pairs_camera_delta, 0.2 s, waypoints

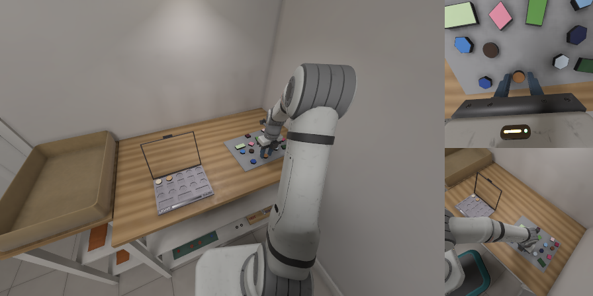R 224 33 816, -1 72 69, 92 -27 29, 37. Base. Camera 1408, 0 -73 -69

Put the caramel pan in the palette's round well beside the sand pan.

position x=+0 y=-1 z=+0 grip=-13 | base forward=+0 left=+0 turn_left=+0.0
